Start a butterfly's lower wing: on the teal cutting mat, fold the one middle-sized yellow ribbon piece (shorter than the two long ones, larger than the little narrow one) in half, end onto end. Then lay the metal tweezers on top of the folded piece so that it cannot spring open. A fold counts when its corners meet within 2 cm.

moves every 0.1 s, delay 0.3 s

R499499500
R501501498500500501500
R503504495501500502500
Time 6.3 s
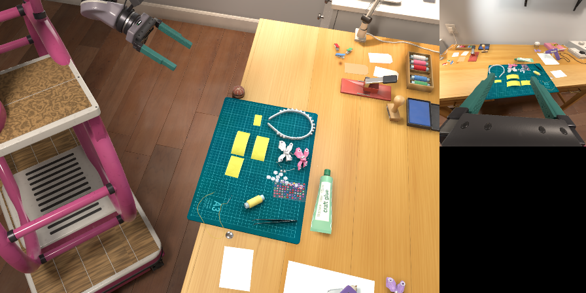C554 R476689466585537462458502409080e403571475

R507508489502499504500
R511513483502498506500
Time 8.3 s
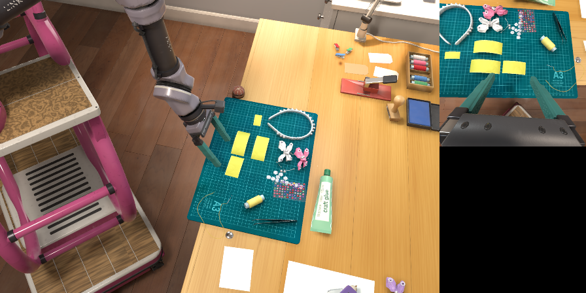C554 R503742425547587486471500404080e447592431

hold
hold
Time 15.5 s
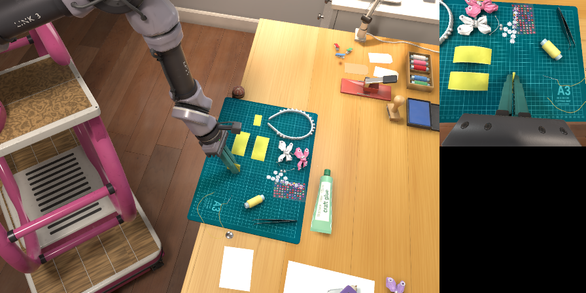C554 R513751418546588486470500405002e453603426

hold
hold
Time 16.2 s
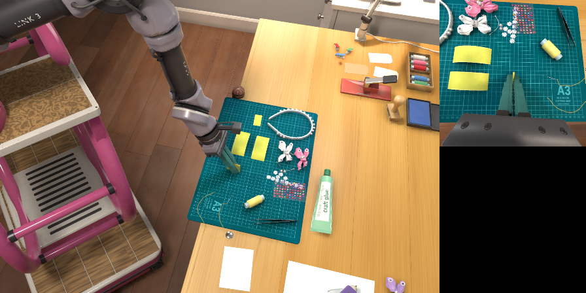C554 R512751419546588486470501405002e454603421

R499497501516499495500e489529393
R499498500515500495500e480543389
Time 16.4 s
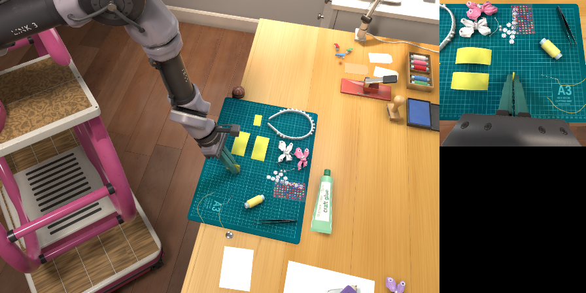C554 R512750418549587494470511405002e454603403

R500498500515500495500e469558392
R500497500516499495500e457575396
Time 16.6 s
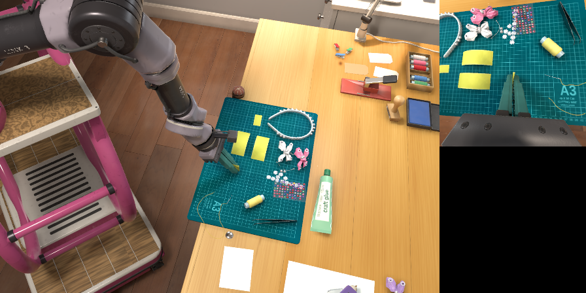C554 R512750418552585507471525408002e452608382

R501495499516499494510e450579413
R501494497510500495508e464553449
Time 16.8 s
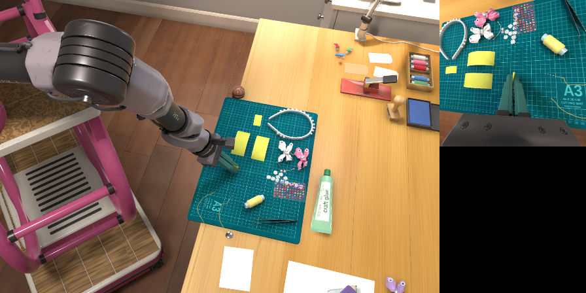C554 R512750418554583513471533410002e447620359

R500495498504500498518e482523479
R499496499e493507492
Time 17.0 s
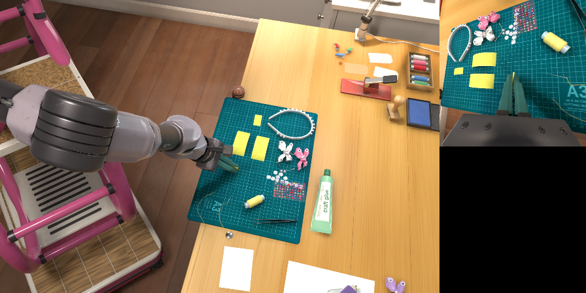C554 R512750418557579522472544415002e436636340

R498498497500500499519
R497498496
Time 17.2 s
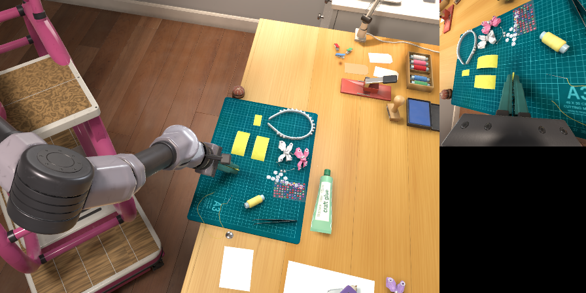C554 R512748418559576527474549417002e433641336

R497498494500500500505e493503493
R497499492
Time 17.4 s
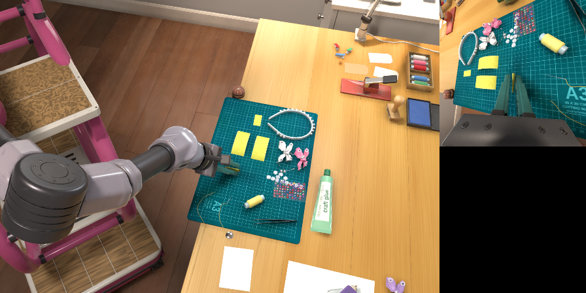C554 R512748417559576527474550417012e431642334

R497499491
R496498491497500501500
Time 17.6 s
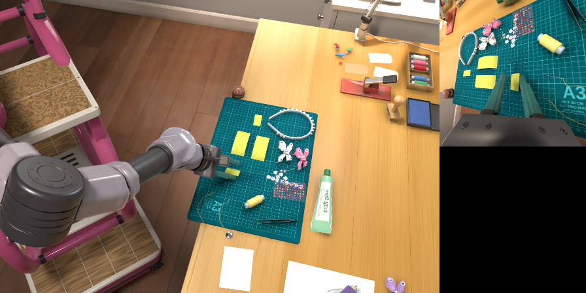C554 R511748415560576527474550417032e430642333

R496497490494500502500
R497493492490500503500
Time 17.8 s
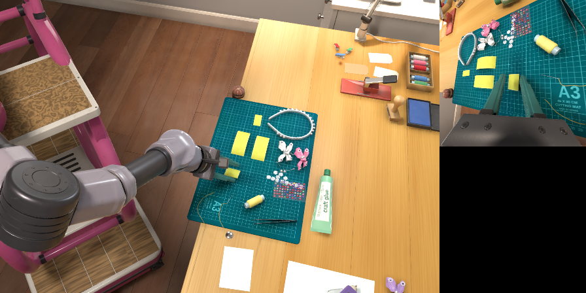C554 R511748414559576527474550417032e429642331

R497489493487500504500
R497485495485500505500
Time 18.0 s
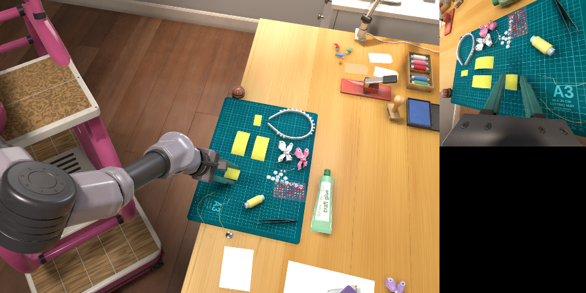C554 R510747411559577525474547416032e429638333

R498483495485500505500
R499485497485500505500
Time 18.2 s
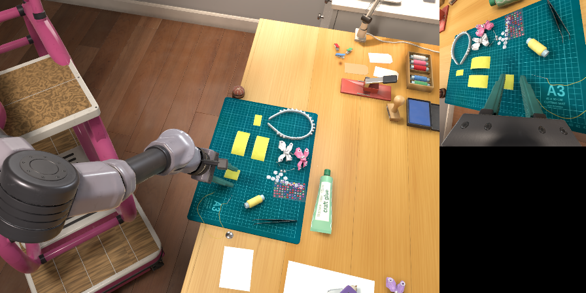C554 R510746409557580518473539412032e433630338

R499489498487500504500
R499493500492500502500
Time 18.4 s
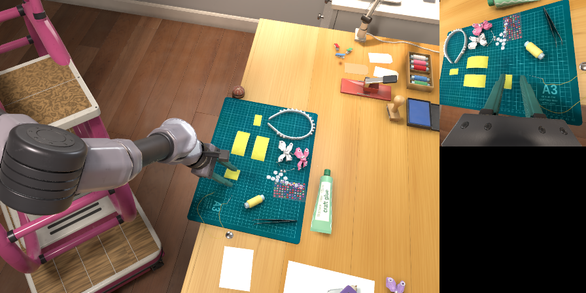C554 R509743408554584509472528408032e438620346

hold
R499500500500501501500
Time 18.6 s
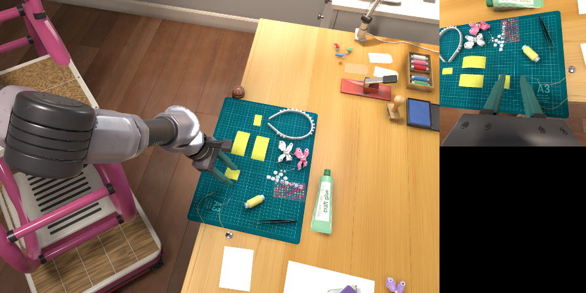C554 R509740407551586500471517406032e441613353

hold
R499499501500500500500
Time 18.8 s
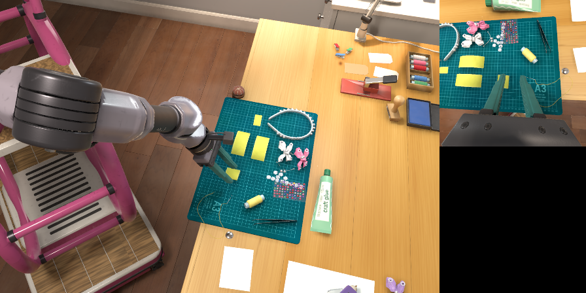C554 R509739407550586496471513405032e442611355

hold
hold
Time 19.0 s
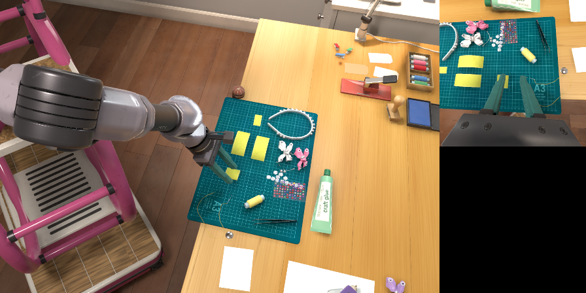C554 R509739407550587496470513406032e442611355

R505498496499498500494
R512497490499496500500
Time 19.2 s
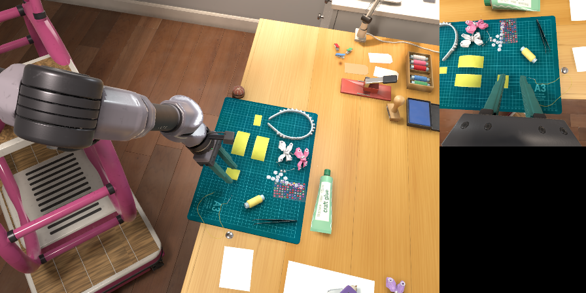C554 R509739407550587496470513405032e442611355

R519496483498495499500
R524496477497493499500e497498497
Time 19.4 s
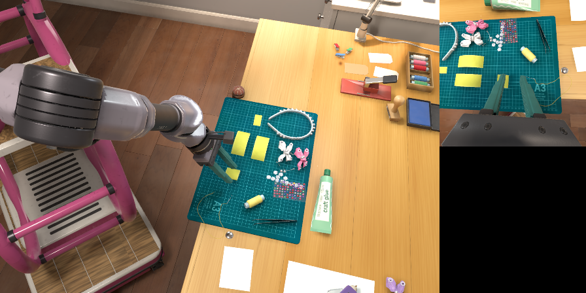C554 R509739407550587496471513405032e442611356

R529497472496491499500e498499498
R534499468496490499500e501500501
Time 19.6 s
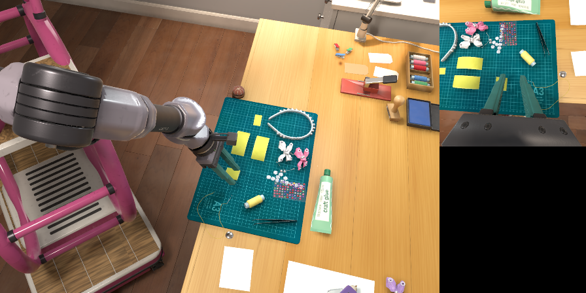C554 R513739404550587497474512404027e441610355

R535502467496490499500
R534505468496490499500
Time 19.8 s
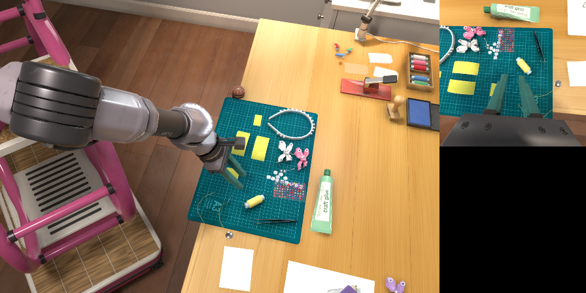C554 R518738398550586498480509403026e441610355

R529509473496491499500
R523512479497492499500
